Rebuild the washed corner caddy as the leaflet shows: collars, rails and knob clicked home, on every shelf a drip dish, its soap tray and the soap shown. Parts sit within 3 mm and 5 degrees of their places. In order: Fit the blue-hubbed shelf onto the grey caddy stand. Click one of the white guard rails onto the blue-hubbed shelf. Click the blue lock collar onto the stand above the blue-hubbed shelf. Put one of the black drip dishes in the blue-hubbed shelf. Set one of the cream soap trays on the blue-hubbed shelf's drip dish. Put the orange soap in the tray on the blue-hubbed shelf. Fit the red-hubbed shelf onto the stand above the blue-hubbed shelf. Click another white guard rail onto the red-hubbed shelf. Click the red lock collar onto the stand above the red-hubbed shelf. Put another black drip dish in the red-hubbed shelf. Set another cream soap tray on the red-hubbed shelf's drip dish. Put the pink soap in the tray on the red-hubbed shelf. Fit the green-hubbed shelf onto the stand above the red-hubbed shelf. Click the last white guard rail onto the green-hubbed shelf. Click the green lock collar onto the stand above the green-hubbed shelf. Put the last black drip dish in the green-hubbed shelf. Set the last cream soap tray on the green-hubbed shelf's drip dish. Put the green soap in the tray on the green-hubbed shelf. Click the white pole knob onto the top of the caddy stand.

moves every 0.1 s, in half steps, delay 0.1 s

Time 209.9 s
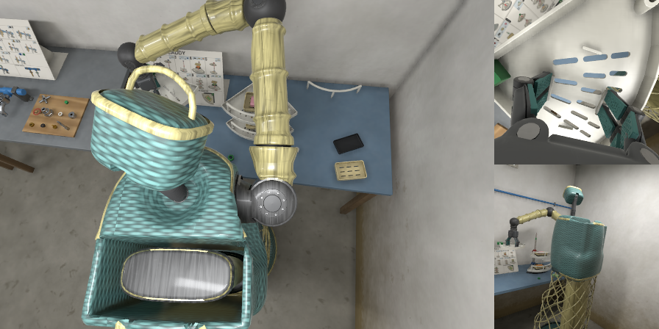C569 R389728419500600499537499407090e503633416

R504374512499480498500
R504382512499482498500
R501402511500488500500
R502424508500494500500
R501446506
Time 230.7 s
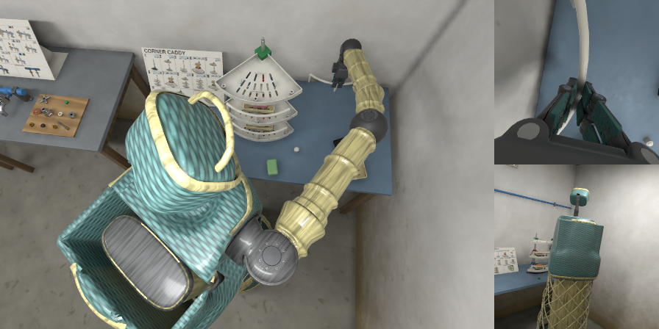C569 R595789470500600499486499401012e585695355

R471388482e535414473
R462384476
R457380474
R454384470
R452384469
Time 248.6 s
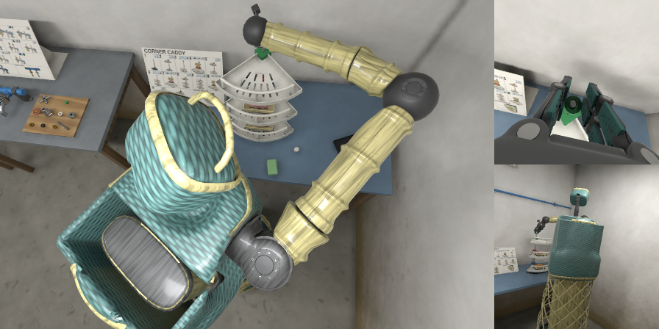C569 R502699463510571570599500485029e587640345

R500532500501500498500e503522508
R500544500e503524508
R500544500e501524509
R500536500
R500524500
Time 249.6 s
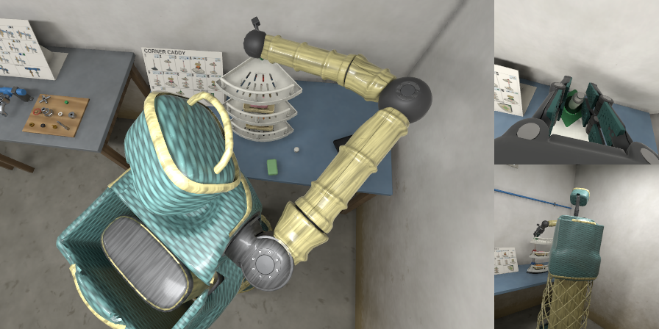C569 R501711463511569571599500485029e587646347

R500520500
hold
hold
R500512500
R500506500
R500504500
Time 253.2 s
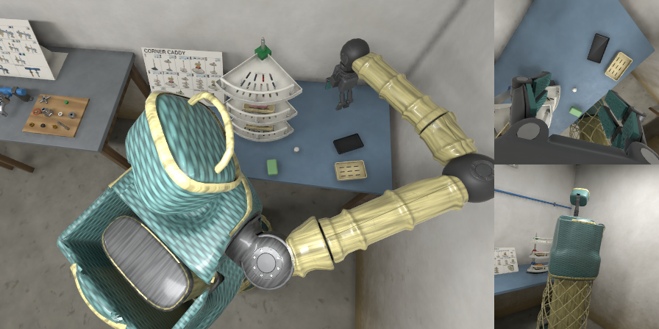C569 R575733408500600499530499405092e622657300

R551614476
R551614476501500498500
R551612476
R550612477e511556474
R550612479e508562480
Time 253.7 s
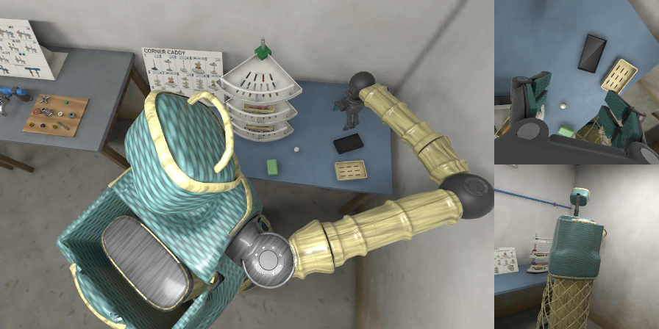C569 R589764402500600498530499404092e626673293

R547608480
R544598483
R532586485
R525564491
R519542497
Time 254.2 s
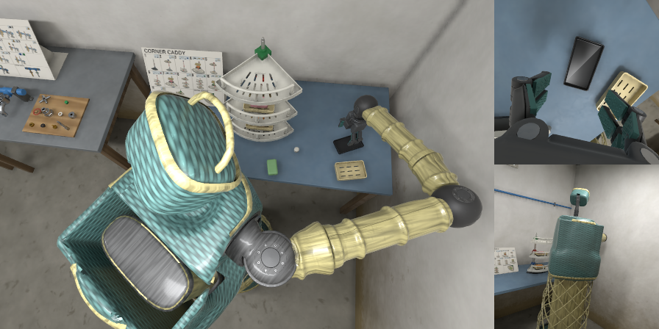C569 R600791397500600498530499405092e627687289

R509528499
R502514501
hold
hold
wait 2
R507518499
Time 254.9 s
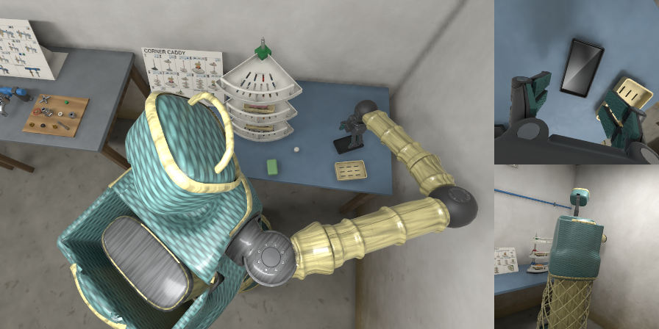C569 R603797397500600499530499404092e627690289

R516542498e497528501
R519562501e495538507
R520570504e493538512
R517562505e492536508
R514550503e493528506
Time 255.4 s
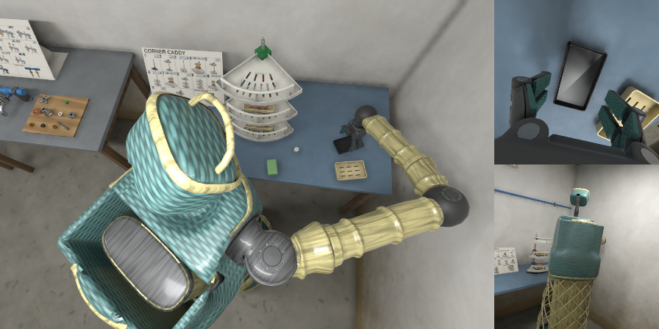C569 R607809397500600499530499405092e626697291

R507534503
R504522502
R502510501
R500504500
hold
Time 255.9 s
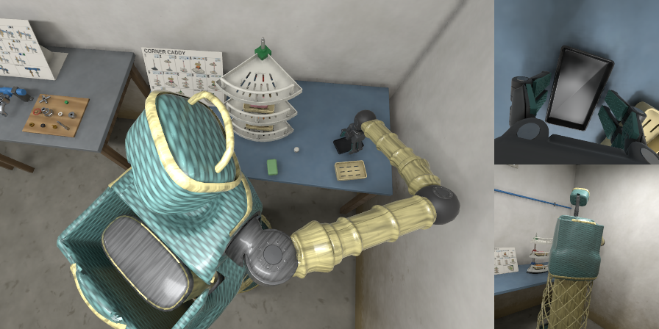C569 R609818398500600499530499404092e625702293

R500498500500500500478
hold
hold
hold
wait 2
R497480501
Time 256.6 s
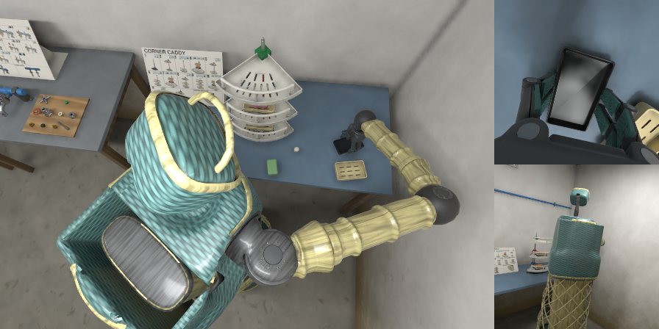C569 R609818398500600499530499404079e625702293

R497454501
R495422502
R488400504
R475386507e509446482
R466380508
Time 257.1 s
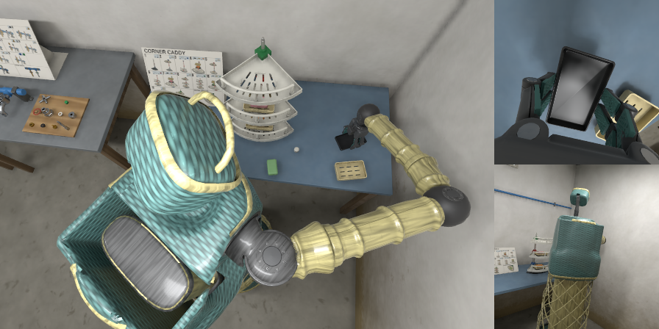C569 R608802398500600499530499404078e627693290

R459380509
R454380511
R452382513e498446504
R449382514
R447382513
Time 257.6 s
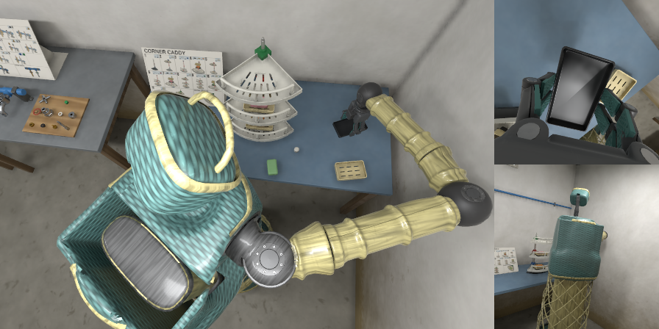C569 R597770400501600499530499404078e627678289

R446384515
R444384516e490444513
R443386513e489450517
R440386514499502502500
R439388516499504502500
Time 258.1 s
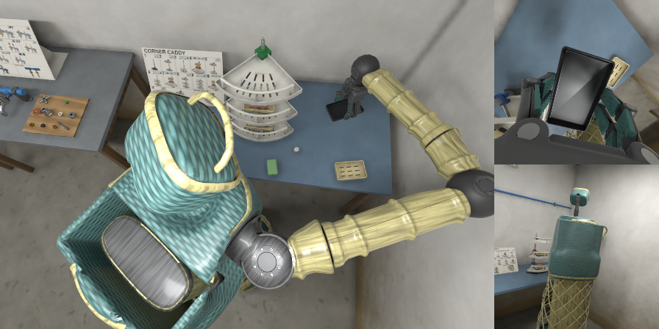C569 R583738404501600499530499404078e625662292

R437388517500508500500
R434390518502512501500
R430394517502514501500e473444530
R426400517502514501500e471450534
R421408519500514500500
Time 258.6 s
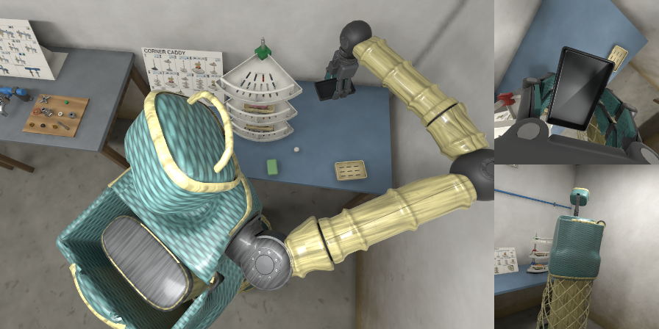C569 R565708408500600501521501402078e619646299

R415414521502514501500
R411426522502514501500
R412440520502514501500
R414458521502512501500
R414474521502510501500
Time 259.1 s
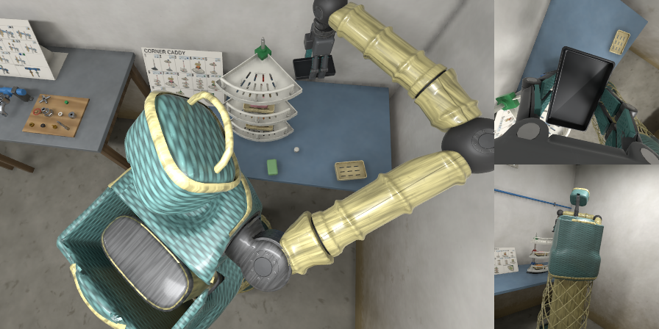C569 R542686413501600502507502400078e608631311

R408490523502510501500
R401506524502512501500
R395522524502514501500
R394536526502514501500e450502568
R406550524502512501500e454512563
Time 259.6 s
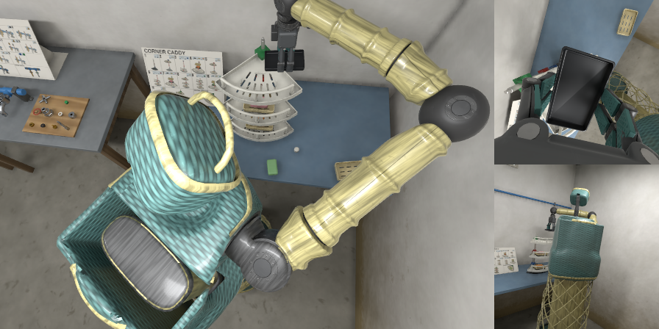C569 R516685419501600503496503400078e595624326

R422560522504510502500
R443570518504508502500
R461578512502506501500
R479576509
R493568506
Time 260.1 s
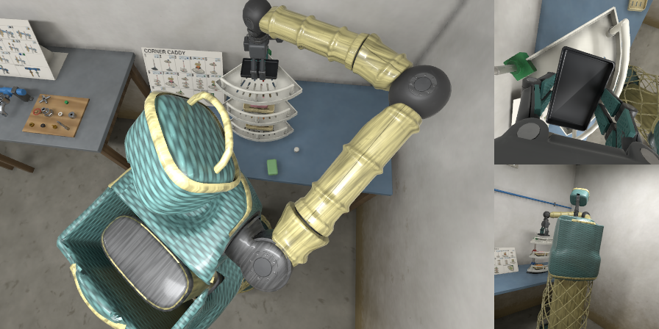C569 R497703425502600504486505401078e584629341

R499548502
R500530500
R501514498
R500506500500502500500
hold
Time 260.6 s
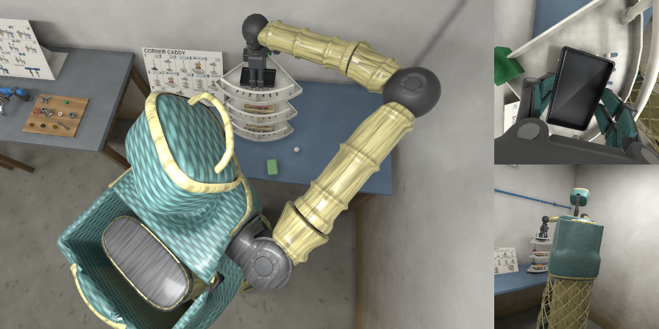C569 R496715425501600505486505401078e584634344

R500500500
hold
hold
R500502500
R502506501
R502514501498500499500
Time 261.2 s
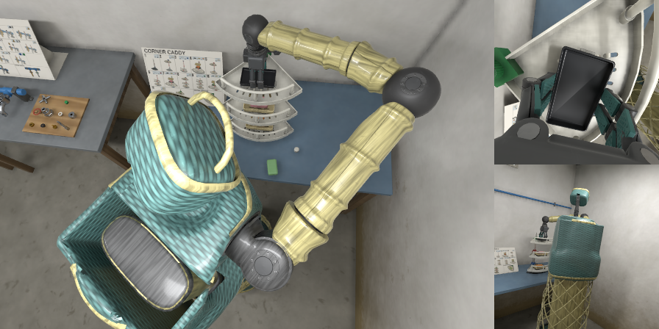C569 R496715426501600505485505401078e584634344

R502522501
R500522500
R500516500
R500508500
R500504500
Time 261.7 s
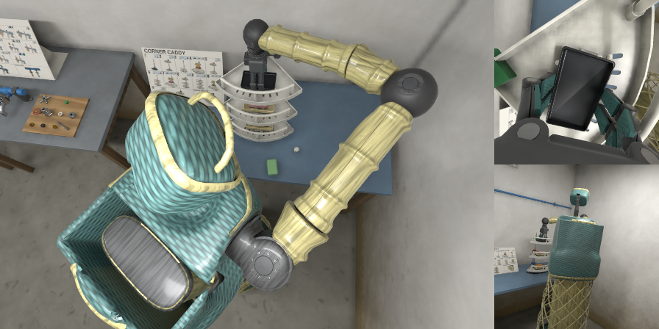C569 R496720426502600504485504401078e584637346

hold
hold
R498500499
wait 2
R500502500
R500502500500500500513
R500502500
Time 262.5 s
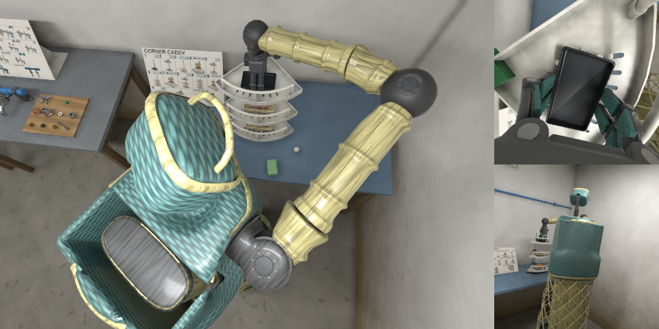C569 R496721426502600504485504401078e584637346

hold
hold
R500496500
R498478499
R499452497
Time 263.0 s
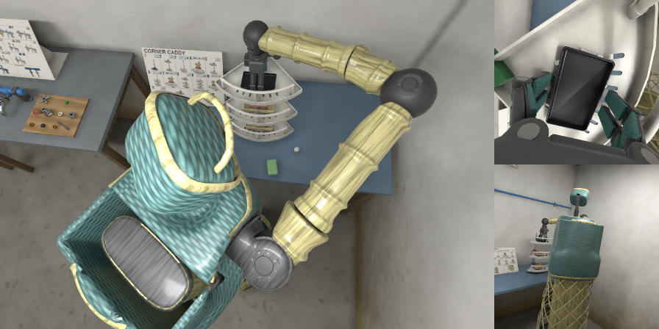C569 R496721426502600504485504401092e584637346

R500424494
R501402492500504500500
R509396489500512500500
R518402483500518500513
R531418478497524501500
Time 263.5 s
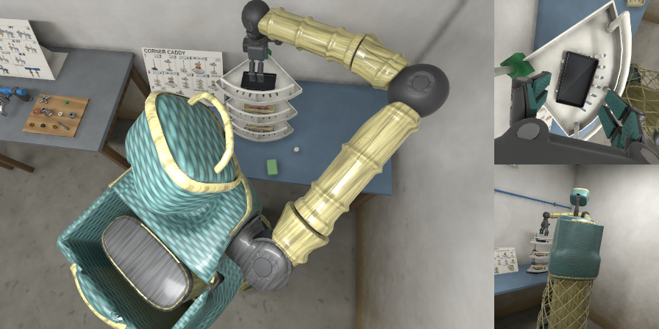C569 R497699424502600504481504402092e584626340

R541436474497528501500
R554458468497534501500
R565480462497540501500
R579502455498546499500
R591522451498552499500e553502429
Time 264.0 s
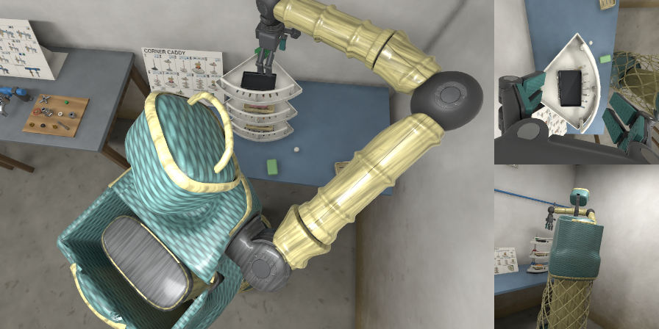C569 R510684416502600502453503412105e590617326

R597540447497556501500
R599554448497560501500
R597562449499564502500
R594568450499564502500
R591574451498562499500
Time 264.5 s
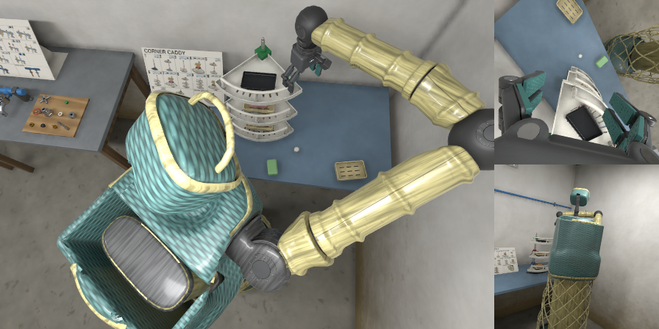C569 R536696402502600500414502450105e605619305

R589578452498562499500
R586580455500562500500
R584584454500562500500e536536444
R581588455500562500500
R580592459500564500500
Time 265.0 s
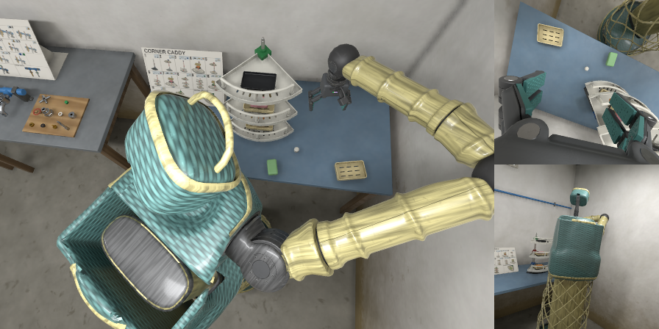C569 R561718389501600499400501508105e615627287

R577594460500564500500
R572594461500562500500
R572596461500562500500
R572598461501562498500e522548468
R570600462501562498500
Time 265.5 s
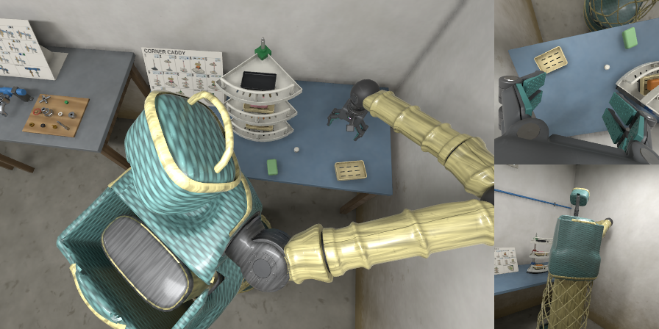C569 R582744378499600499423500564105e622637276

R567600463501564498500
R566600465499562497500
R565602464499558497500
R561600467501548498500
R553596470503536499500
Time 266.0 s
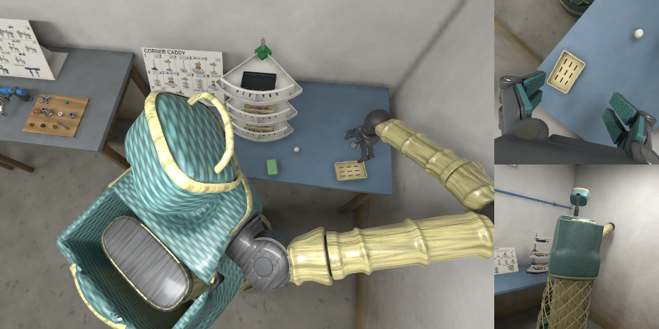C569 R601773368500600498472502596105e627650270

R540582476501522498500e511548489
R527566483500512500500e507540499
R512546492e504528506
R502528496501500498500
R499514497
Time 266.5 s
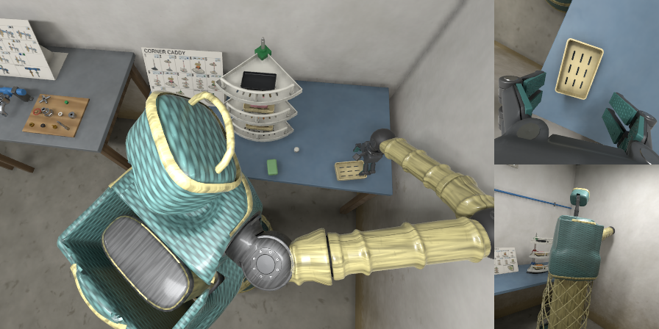C569 R611793362499600499492501600105e630662268

hold
hold
hold
hold
R496520498
R491542496
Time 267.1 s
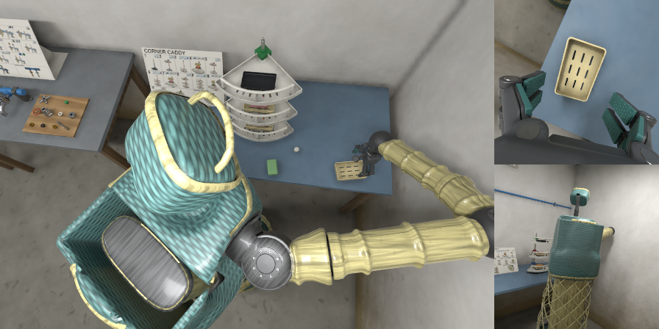C569 R611795361500600499491501600105e630663269

R486562497500502500500
R484568498
R482562497
R484550498
R487534499
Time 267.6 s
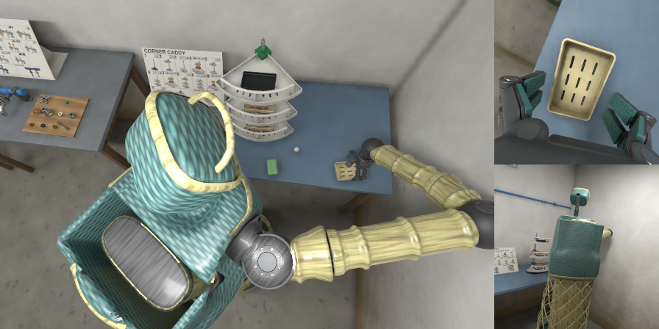C569 R608811360500600499492501600105e630671275

R494520500
R496510500
hold
hold
R500500500500500500474
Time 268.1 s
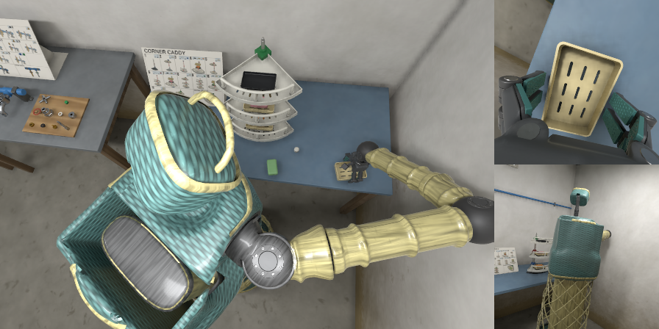C569 R606816360500600499492501600105e630674278

R500500500
hold
hold
hold
hold
hold
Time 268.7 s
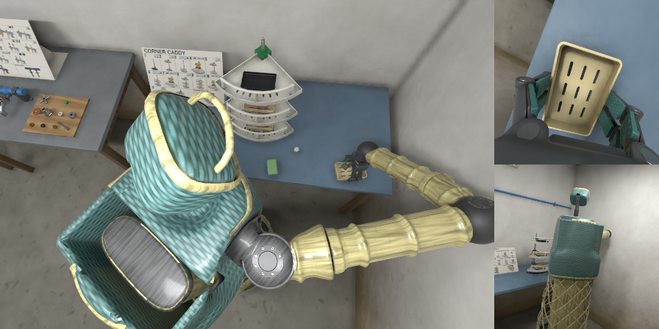C569 R606816360500600499492501600086e630674278

hold
hold
hold
R500480500
R497456501
R491432507500498500500
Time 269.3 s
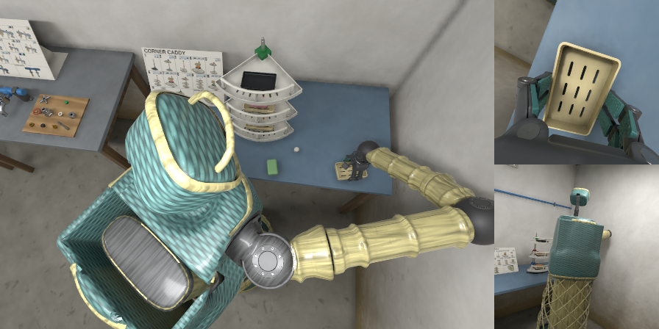C569 R606813360500600499492501600085e630673277

R480416511500494500500
R468400519500484500500e495448487
R458390524497472501500e492442492
R453384526497458501500e488440502
R449384529498448499500e487436501
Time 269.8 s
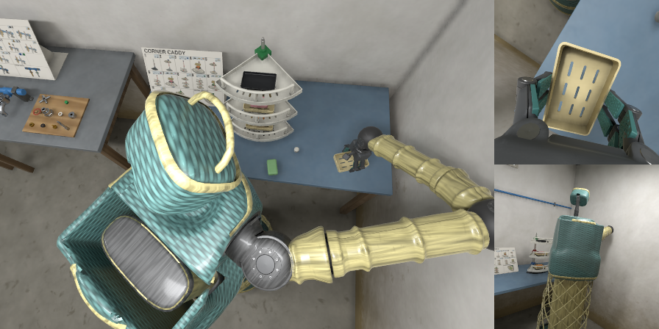C569 R598788365500600499476501597085e629659273

R449386529498444499500
R448384531499440502500
R448384531499438502500
R448388531497440501500
R448388533497440501500e484456513
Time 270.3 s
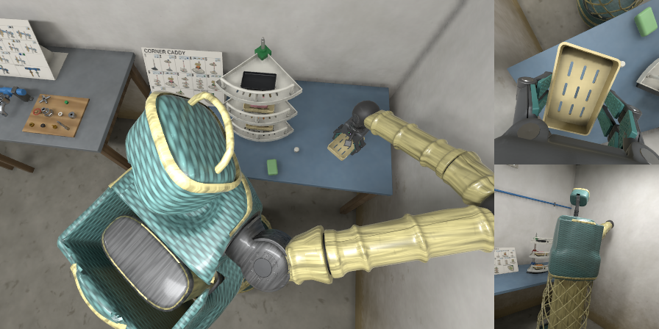C569 R585756372501600500429501570085e624643273

R448386533499440502500
R446386532500440500500
R443390533500438500500
R440392536498438499500
R437394537498440499500
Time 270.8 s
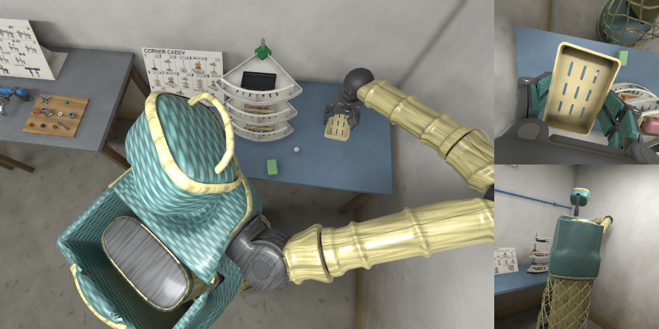C569 R570725381501600499402501520085e619630277

R434396540500440500500
R431400541500440500500e474472541
R427406541498442499500
R423414546500442500500
R417424550500442500500
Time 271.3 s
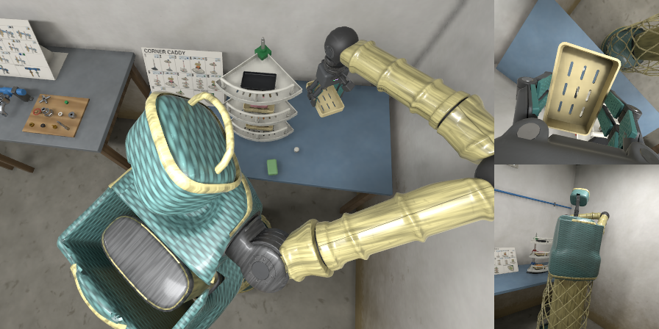C569 R552698392502600499407502464085e611619288

R414436551500444500500
R414452551500448500500
R414466551503450499500
R411484552503452499500
R407498553502450501500
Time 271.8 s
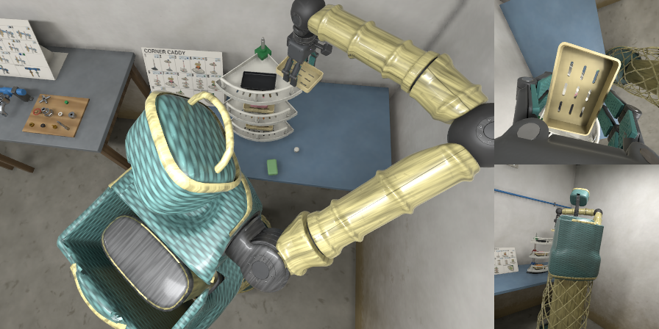C569 R528684406503600501437503423085e600614307

R401514557502448501500e458522591
R402524559503450499500e455530594
R413538555503458499500e454530585
R425550545502468501500
R445562534504478502500
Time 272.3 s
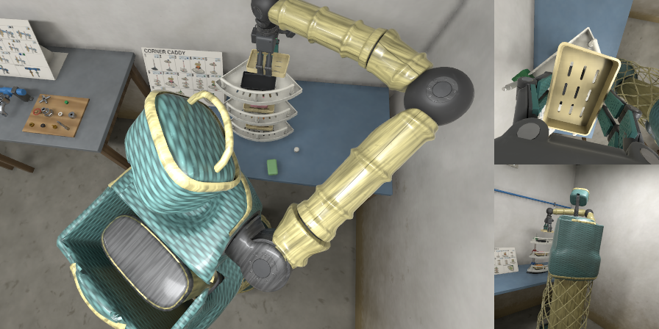C569 R503690421502600503476503403085e587619331

R464572524504486502500
R483572515502494501500
R494568508
R498548504
R500532500
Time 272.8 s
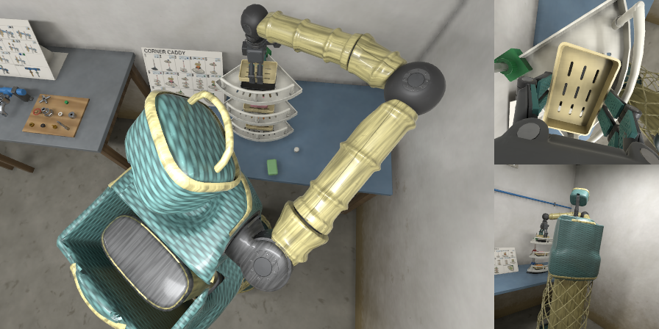C569 R496708426501600504485504401085e582628343

R500516500
hold
R500502500
hold
hold
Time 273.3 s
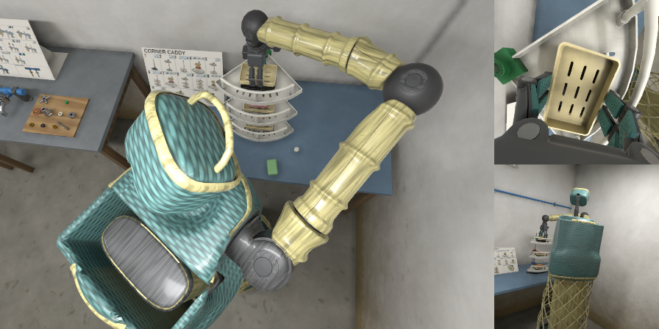C569 R496712426501600504485504401085e583630344

hold
R500510500
R500520500
R500524500
R499520502
R499514502
